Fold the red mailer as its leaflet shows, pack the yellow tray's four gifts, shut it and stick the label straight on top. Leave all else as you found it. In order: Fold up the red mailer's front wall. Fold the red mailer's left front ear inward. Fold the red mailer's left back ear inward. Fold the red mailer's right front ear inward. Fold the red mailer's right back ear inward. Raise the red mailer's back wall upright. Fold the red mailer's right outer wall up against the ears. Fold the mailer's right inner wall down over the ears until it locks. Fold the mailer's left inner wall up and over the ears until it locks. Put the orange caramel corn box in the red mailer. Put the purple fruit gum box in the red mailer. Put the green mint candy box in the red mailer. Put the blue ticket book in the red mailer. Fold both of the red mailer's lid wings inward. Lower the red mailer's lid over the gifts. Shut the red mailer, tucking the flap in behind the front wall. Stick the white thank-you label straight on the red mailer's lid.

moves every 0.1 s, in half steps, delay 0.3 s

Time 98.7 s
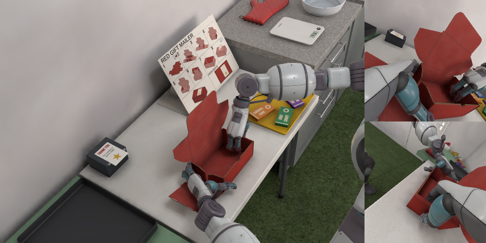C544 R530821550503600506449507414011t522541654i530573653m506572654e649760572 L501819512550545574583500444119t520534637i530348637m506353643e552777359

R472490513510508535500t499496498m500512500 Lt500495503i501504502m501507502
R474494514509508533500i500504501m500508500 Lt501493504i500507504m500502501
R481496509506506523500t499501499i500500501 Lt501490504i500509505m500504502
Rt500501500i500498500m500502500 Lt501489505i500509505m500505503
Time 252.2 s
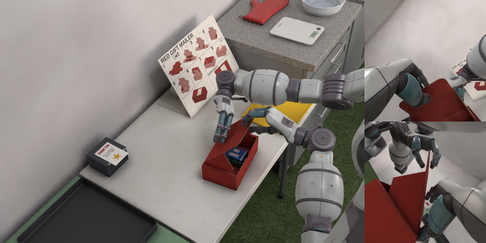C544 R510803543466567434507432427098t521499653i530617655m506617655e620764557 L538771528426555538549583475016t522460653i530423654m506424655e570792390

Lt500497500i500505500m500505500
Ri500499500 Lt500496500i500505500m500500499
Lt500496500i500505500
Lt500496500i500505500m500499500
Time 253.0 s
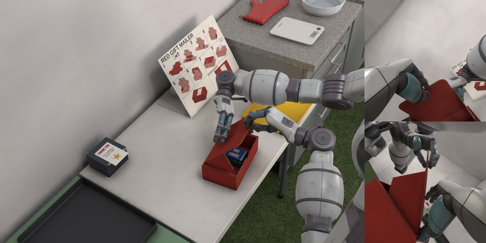C544 R510803543466567434507432427098t521499653i530617655m506617655e620764557 L539771528426555538549583475001t521452653i530432655m506430654e570792390

hold
R498500500498502498500 L506510497503500508500
R498498500497506494500 L517526491509500521500t504468485e492496479
R498500498497508492500 L526542488515502532500e490494473
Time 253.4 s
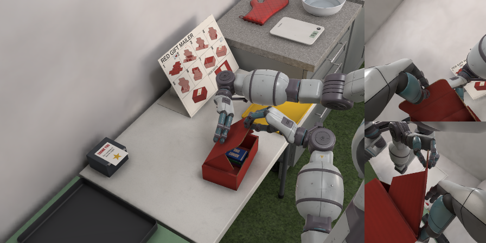C544 R510803543466567434507432427097t521499653i530617655m506617655e620764557 L538771528426555538549583475000t522450652i532433654m506432653e570792390

R500500498499506494500 L524546488518502536500e487494480
R500498498499504496500 L515544493518500538500
R502500498 L506540497518500538500
R502502498500502498500t501501501 L498538502518500536500
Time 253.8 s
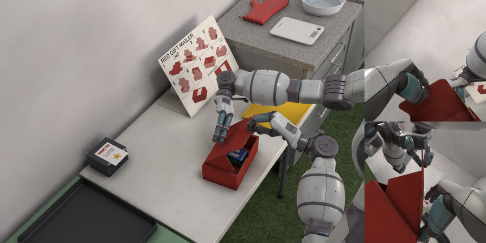C544 R510803543466567434503431428097t521499653i530617655m506617655e621765556 L541774527420544541539590480000t522450652i531433654m506432653e569791387

Rt503502501 L493536505518500536500
R500502498t505503502 L487536508518500536500
Rt508506502 L483538509516500536500
Rt509507502 L480536511513500528500
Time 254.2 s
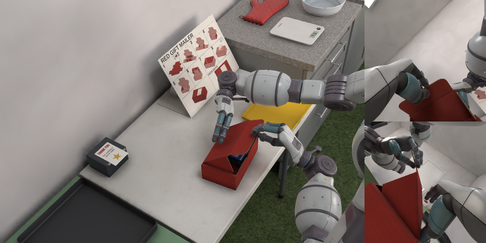C544 R510802543466568435501431428101t516495652i530617655m506617655e622765556 L544781526412514546512599494000t522450652i531433654m506432654e566790388

Rt510508502 L480532511
Rt510508502 L483526509
Rt510508502 L485524509
Rt509508502i500501500 L487516506t504467484
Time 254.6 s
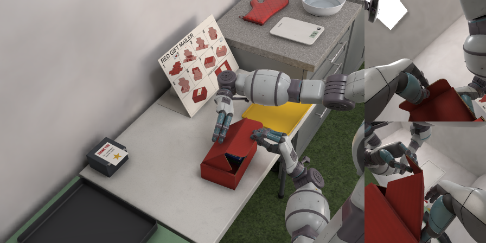C544 R510802543466568435501431427101t517495652i530617655m506617655e622765557 L542785526412491546492600504000t522450652i531433654m506432653e563790393

Rt509508502
L492506503
Rt509508501
Ri500499500
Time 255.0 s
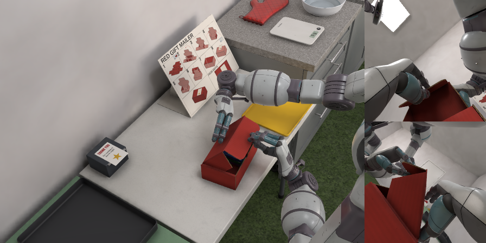C544 R510802543466568435501431427100t520497653i530617654m506617655e622765557 L540789528412488546490599506000t522451653i531434654m506433653e563790396

Rt508508501
R502502498 L495506505t502479492i498513495m500506498
R500502500498504498500 L495510505497504496500t500496499i500502499m500501500
R500500502498506500500 L494516503t500501500i500499500m500499500
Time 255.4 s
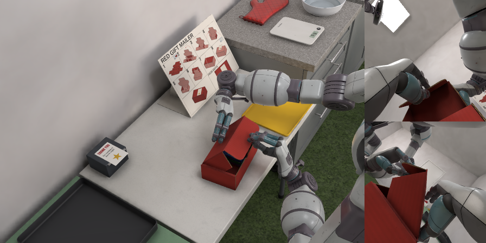C544 R510802543466568435501431428098t521499653i530618654m506617655e622765557 L540790528412488546489599506000t522451653i531434654m506433653e563790396

R502500502500504500500 L494518503497504492500
R504502499502502500500 L498520502494500489500t500499499i500499500m500499500
R504502497502500502500t504504501 L500520500489500482500t500499499
R503502495502498502500e505496507 L504520497486500474500t500501499i501497500m500497500
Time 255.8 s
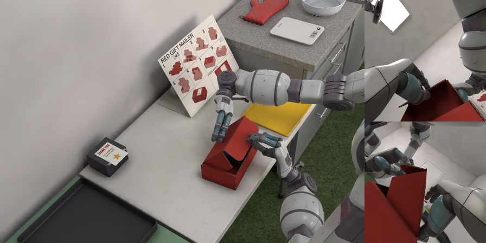C544 R509802544465567435501431428096t524501654i530617654m506617655e622765556 L540791528413489547490599505002t522455654i531432654m506431653e562789396

R503502495504498501500t502503501e503496508 L504520497482500466500t500505499i500492500m500493500
R503502495504496501500t501502500 L504522497480500463500t500509499i500487499m500489499
R503502495506496501500 L502520500480500463500i499488499m501489499
R503502495506496501500t500501500 L500518500482502462500t500496500i498498500m500498500
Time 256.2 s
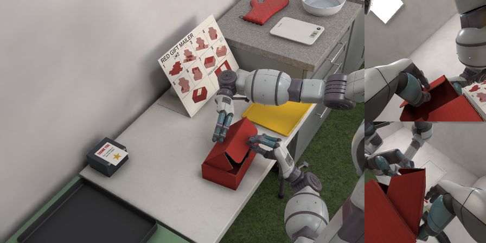C544 R510803544465568436503432426095t525501654i530617654m506617655e622765557 L540795528412504548503600498010t521458653i532428655m506426654e565790393

R504502497507496503500 L494510503482500464500t500495501i498497501m500498501e513502480
R504504497507494503500t499500500 L488502504480500465500i499498501m500498501e508502485
R502504498508494501500 L485494507480500465500t500496500i500497500e511502490
R504504497508494501500t499499500 L487490506482500464500t500495500i500498500e513502494
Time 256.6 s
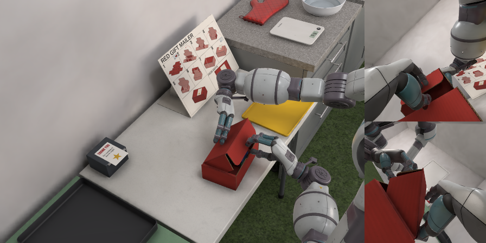C544 R511803543466570438506435424096t524501654i530617654m506617655e622764558 L541800528417532546528595485026t521462653i530416654m506416654e570791387

R505506495510494500500t499498500 L490490504485500468500t501494498i500505499m500503499
R505508495512492502500t498496500i502502501m500502500 L496494503488500476500t502484494i500512497m500508498
R505510493514492502500i503502501 L498496500492500487500t503473488i499519494m500511497
R505508493516490501500 L502496498497500494500t503472487i499519494m500508498
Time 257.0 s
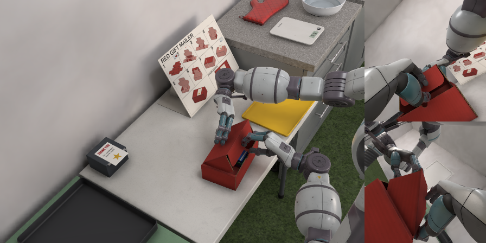C544 R511803543467573440510439421096t523501654i528617654m506617655e622763559 L539800529428556540549583473021t521457653i530417654m506413654e572791385

R505510493518486501500i504501500 L509498494t502482492i500512496
R503512491523482502500t500501500i503501500 L516498485t502488495i500510497
R503512493527478502500t500506501i502496501m500498500 L524496464500500502500t501500499i500504499m500497502
R503516493530478499500t500511501i501489502m500496500 L521494440503502504500t499517504i500496502m500494503e498490441
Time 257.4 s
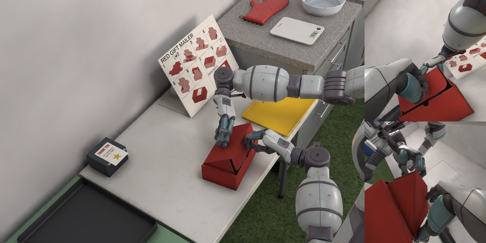C544 R512804543470578445514447417102t521497654i528620655m506619655e622762560 L540800528433564537556577469000t522440647i529428652m506428650e573792385

R500518490534484494500t500512501i502485503m500496500 L502492416503502504500t499524505i501492503m500494503e482478414
R500524488537488490500t500494499i503492502m500502500 L476492403503502504500e469466400
R499530484538492488500i507490502 L457492398503502504500m500498501e462458393
R497534484539494490500i508487503 L445494402503502504500i500499500e455452398
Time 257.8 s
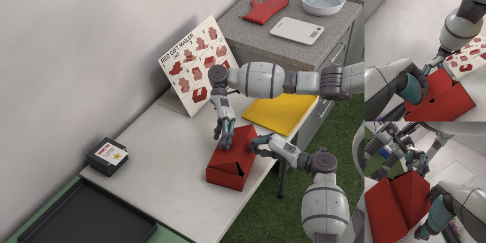C544 R512804542476585454526459412096t521505655i524627653m506616654e618758562 L544798520432563538555578469003t522449649i530426653m506424653e575791378

R500532486537494490500i509481504 L431492412503502506500t500501501e448446407
R501532492535496492500i510474506 L415492427503502506500i499499500e445442422
Ri511470507 L396496444501500506500e440446441
Ri511467507 L382498461501500504500t500499500e438450457
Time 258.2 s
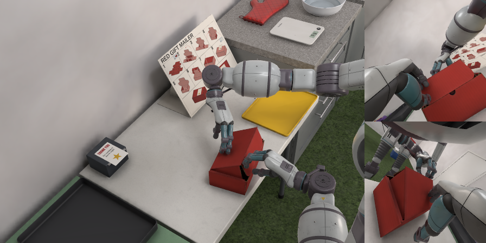C544 R512805541486593467527472408110t521497654i523636649m505619654e615755563 L536797500432561541553579470021t521464652i530422654m506422654e567783357

Ri511463507 L376500472501500504500i499489503e440454469
R500526502i506472503 L379496481503500504500i500496501e446456479
Ri503476502 L386494486503502504500i501500500e451460488
L392500499503502504500i501502500e456472501
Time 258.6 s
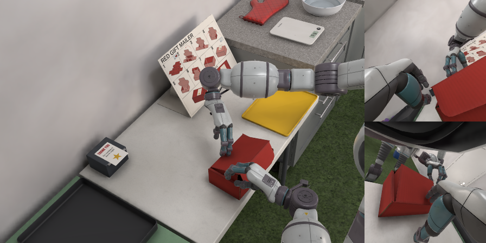C544 R512808539491596473526476406103t521497653i530621654m505619654e613754563 L517796488431558543550581470022t521464653i530422654m506421654e556772344

L394508519503502504500e459488521
Ri501481501 L395512538503502504500e462500539
Ri500482501 L396514547501502504500e466508550
Ri500482501 L399514551501502504500e469510556
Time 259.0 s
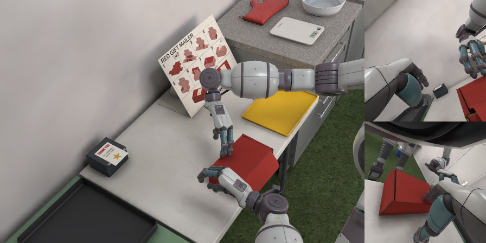C544 R512807539490597477527480406100t521496653i533615655m506619654e613754563 L492795488430555545546584471022t521464653i530421655m506421654e544763343

Ri500483502 L401514553503502504500e467512560
Ri500483502 L401514553503502504500e468508562
Ri499484502 L404518554503502504500e468508566
Ri500484501 L402514555501502504500
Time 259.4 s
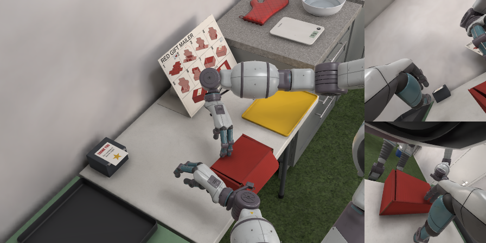C544 R512807540490597477527480406101t521496653i532616655m506619654e613754563 L471798497429552547544585472022t521464653i530421655m506421654e537765353

Ri499484501 L403518552501504504500
Ri500484501 L401516553
Ri500485501 L401518553502502502500e464496579
L406518554502502502500
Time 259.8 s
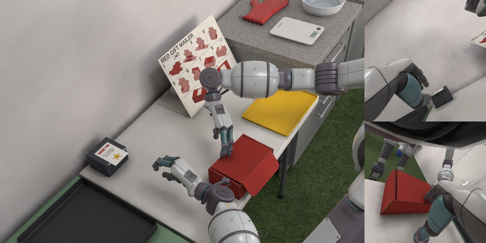C544 R512807540490597477527480406101t521496653i531617655m506619654e613754564 L454800507428550549541587472022t521464653i530421655m506421654e532766364

Ri500486501 L413522551
Ri500486501 L425526549500502502500
Ri500486501 L438526543
L449526537
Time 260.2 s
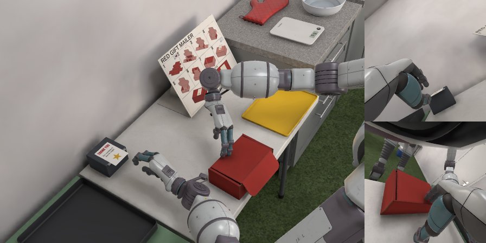C544 R512807540490597477528480406101t521496653i530617655m506619654e613754564 L435803517428547551539588473022t521464653i530421655m506421654e525766379

Ri500487501 L460520531
L471516523
L486510512
Ri500487501
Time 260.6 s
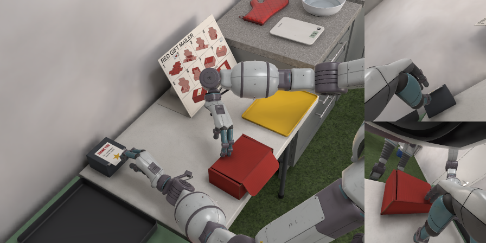C544 R512807540490597477528480406102t521496653i530618655m506619654e613754564 L423807525428546552538589473022t521464653i530421655m506421654e521764395

hold
Ri500487501
Ri500488501
hold
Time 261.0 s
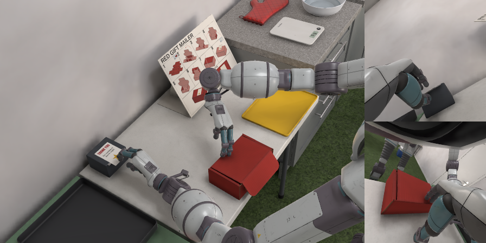C544 R512808540490597477528480406102t521496653i530618655m506619654e613754564 L420809527428546551538589473022t521464653i530421655m506421654e520764400

L498504502
L496506503
Ri500488502
hold
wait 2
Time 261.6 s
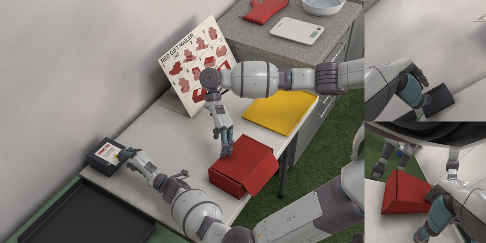C544 R512808540490597477528480406102t521496653i530618654m506619654e613754564 L420809527428547551538589473022t521464653i530421655m506421654e520764400

R500506502497508505500t500502500i500494501m500498500 L522492484t500498500i500503500m500502500
R501494504485516509500t500503500i500497500m500499500 L545482468t500496500i500505500m500504500
R498484511477522510500t500511501i500494500m500496500 L569474448t500496500i500505500m500504500e520510401
R494474511474522512500t500520501i500489501m500493500 L581468440500502500500t500496500i500505500m500504500e521502395
R492478515471524511500t500498500i500503500m501500500 L588474431500504498500t500496500m500504500e524496387
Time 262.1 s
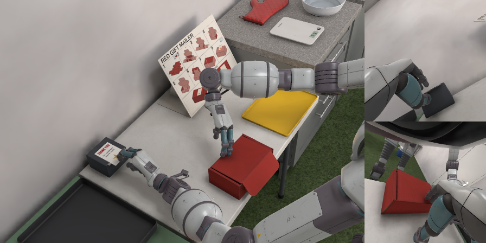C544 R512808540489596475527479406100t521497653i530617655m506619654e614754564 L421808527428547551538589473021t521463653i530422655m506421654e521764399

R492484513471522509500t500491499i500507499m500503500 L592486428500508498500t500496500m500504500e524488389
R492494511471522509500 L591492426498510498500t500497499i499503499m500501500
R495500507471522509500 L589492425498512500500t501489497i499508498m500503499
R499508504471522509500 L589494425498512498500t500501500i499500500m500499500
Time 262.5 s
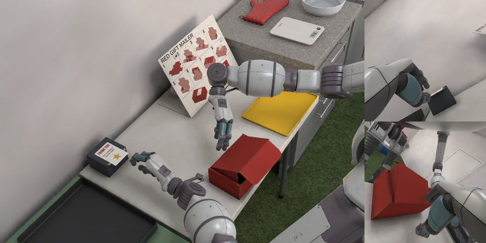C544 R511803542478590461515464408080t521510655i530609656m506613655e620758563 L436802515429548552538588472010t521458653i530428655m506426654e525765378

R501510504469522509500 L591494424500512498500t500496499i500502499m500502499e518464402
R498508502469522511500 L589492427500512498500t499504502i501496501m500500501e515456406
R498512502471520509500 L589494425500512498500e516452410
R498508500483514507500 L591496426498512498500e517450416
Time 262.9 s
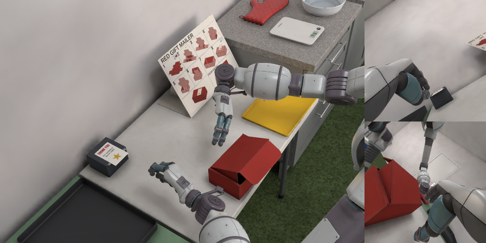C544 R509801543467579449503446416098t521499653i530617654m506617654e625763560 L454800500433549556537587468000t522451652i529433654m506429654e529761357

L592496428498512498500t500501500e517448420
L594500432498512500500e517450430
L597506437500510498500e518454438
L602514443500510498500
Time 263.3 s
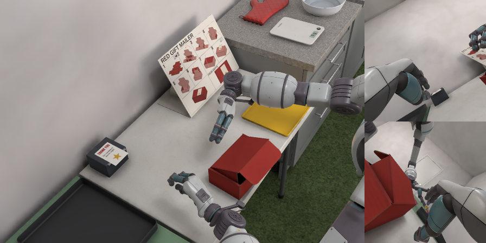C544 R508802543454566441497432427098t521499653i530617654m506617654e629769554 L475798484439551561535586464005t521455653i530429654m506429655e533749334

L605518448498512498500
L606520452498512498500
L605522458498512498500
L605530475497516496500
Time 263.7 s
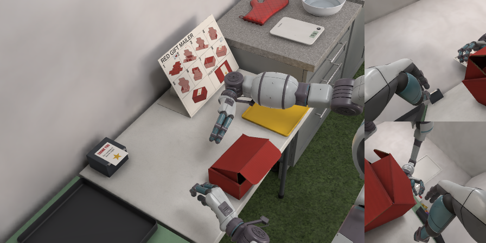C544 R508802543454566441497432427098t521499653i530617654m506617654e629769554 L495799472443552564533586461005t521455653i530429654m506429655e537741323

L602540493497522496500
L594546515495526497500
L580550527495526495500e499522516
L562544530495524495500
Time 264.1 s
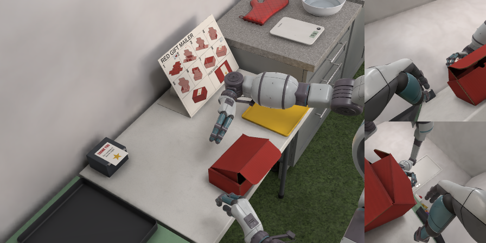C544 R508802543454566441497432427098t521499653i530617654m506617654e629769554 L513802465449553567531585457005t521455653i530429654m506429655e540738318

L547534525497518496500
L527520516498512498500
hold
L502502500
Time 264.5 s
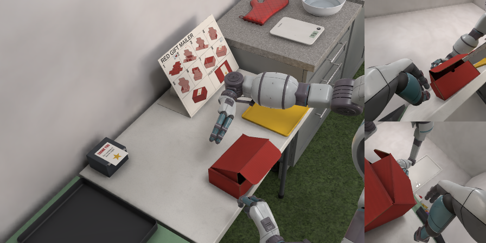C544 R508802543454566441497432427098t521499653i530617654m506617654e629770555 L531812470463557574525582449005t521455653i530429654m506429655e541743321

hold
hold
hold
hold
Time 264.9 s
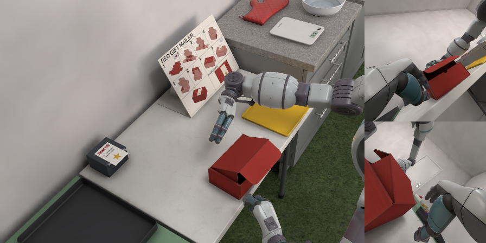C544 R508802543454566441497432427098t521499653i530617654m506617654e629770555 L534813471466557574523582448005t521455653i530429654m506429655e541743322

L502498500
hold
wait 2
R516494522499512492500t500496500i500504500m500504500
R531488543500524486500t500493500i500507500m500507500e568506521
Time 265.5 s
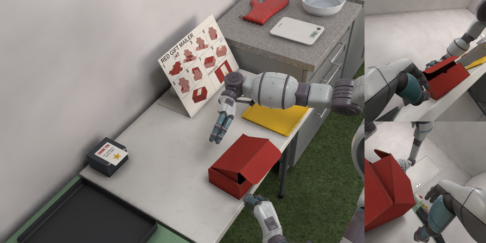C544 R508802543454566441497432427098t521499653i530617654m506617654e629770554 L534813471466557574524582448005t521455653i530429654m506429655e541743322

R548486559501532482500t500490499i500509500m500510500
R552486558501534482500t500491498i500507499m500509500
R553492550501536482500t500495499i500504499
R547492541499536482500
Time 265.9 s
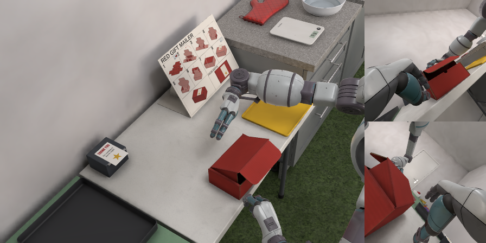C544 R512801549453569446485433427110t521493653i530623654m506623655e635770556 L534813471466557575524582448005t521455653i530429654m506429655e541743322

R545496529499536482500
R545500525501536482500
R546504523501536482500
R548504522501536482500e593486511
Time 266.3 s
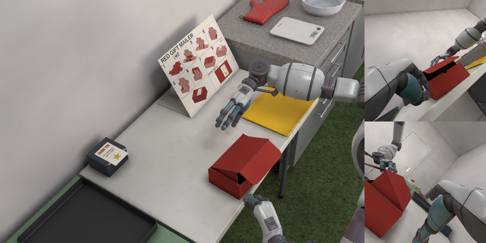C544 R522799559451576458459437434119t521486652i530625655m505630655e655772560 L534813471466557575524582448005t521455653i530429654m506429655e541743322

R548506520501536482500
R545506517501536482500
R542506511501536480500
R539508504501536480500
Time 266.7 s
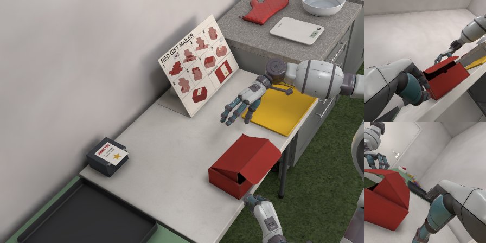C544 R532800564453584473433446449119t521486652i530625655m506630655e678769562 L534813471466557575524582448005t521455653i530429654m506429655e541743322

R532508499493534483500
R528510495486530486500
R521510494476528490500
R519510493472526490500
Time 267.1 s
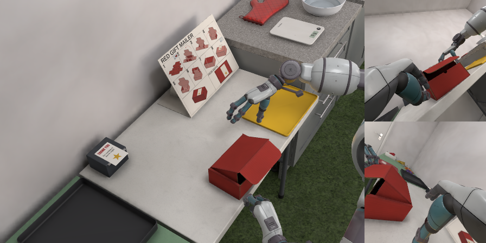C544 R540802566459590483417456465119t521486652i530625655m506630655e689765563 L534813471466557575523582448005t521455653i530429654m506429655e541743322

R517512491468526491500
R516512489470526493500
R514514488470526493500
R515514483470524491500
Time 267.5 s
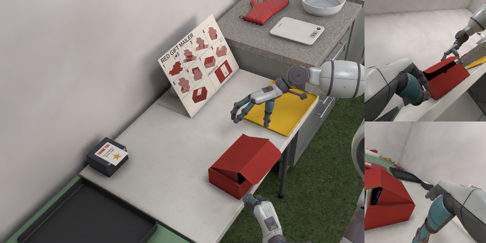C544 R544803564462589475409459490119t521486652i530625655m506630655e697765561 L534813471466557575524582448005t521455653i530429654m506429655e541743322

R513514482468524491500
R513516482468526491500
R513516480468526491500e519524454
R515516479470526493500
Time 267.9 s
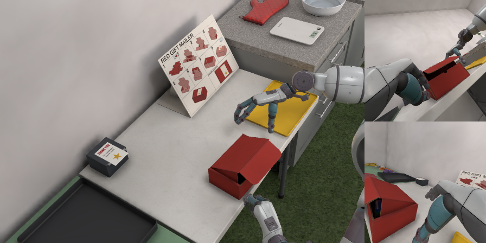C544 R547806561462585463408465514119t521486652i530625655m506630655e701767556 L534813471466557575524582448005t521455653i530429654m506429655e541743322

R515516479470526493500
R515516477470526491500
R513514480470526491500
R515516477470524491500
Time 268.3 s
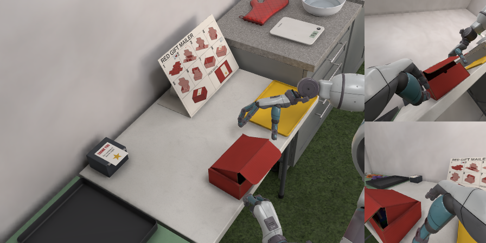C544 R550809556458577451411477541119t521486652i530625655m506630655e706772546 L534813471466557575524582448005t521455653i530429654m506429655e541743322

R515516479468524491500
R513514480470524493500
R508510487481516495500
hold
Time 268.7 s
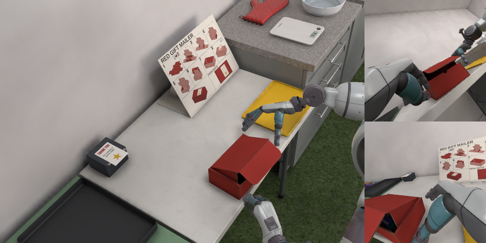C544 R553811551453568443419494559119t521486652i530625655m506630655e709777535 L534813471466557575524582448005t521455653i530429654m506429655e541743322

R500500500
hold
hold
Rt500499500i500506498m500501500
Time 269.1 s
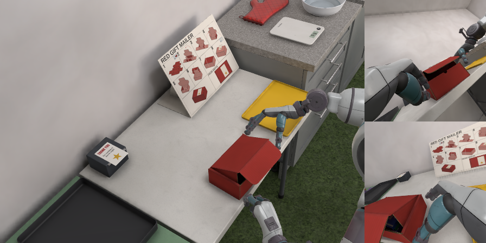C544 R554812549450564441424500565119t521486652i530625655m506630655e709779530 L534813471466557575524582448005t521455653i530429654m506429655e541743322

Rt500491497i500515494m500506497
Rt498481490i500525486m500514491
Rt500475484i500527480m500522484
Rt500478483i500519484m500520484
Rt502487487i500511488
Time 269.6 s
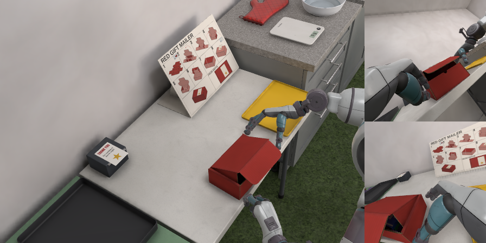C544 R554812549451564441424500564119t521484651i530630653m505632654e709779530 L534813471466557574524582448005t521455653i530429654m506429655e541743322

Rt502495494i500505494m500509492
Rt501498497
hold
Rt498500498
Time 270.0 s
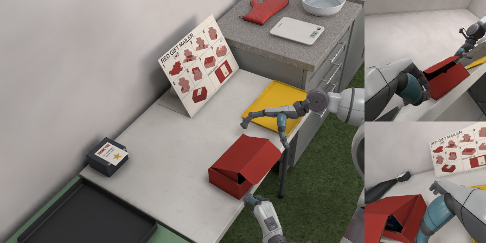C544 R554812550451564441424500564119t521457633i530657634m505655636e709779530 L534813471466557574524582448005t521455653i530429654m506429655e541743322

R492510491t499500499
R482522479
R472534466
R468536463
